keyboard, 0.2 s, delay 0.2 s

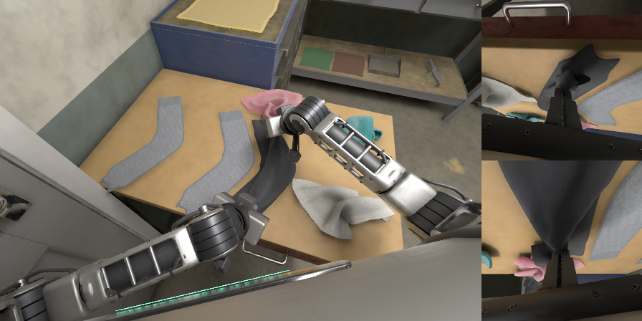R 105 492 430, -17 82 55, -95 0 -30, 3. L 24 493 181, 31 82 49, -85 0 53, 3. Base. Head -12 57. Camera 1339, 0 84 54, 100 0 0

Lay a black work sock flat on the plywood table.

R> a1 f1 w1 x2 L> a2 f1 w1 x2
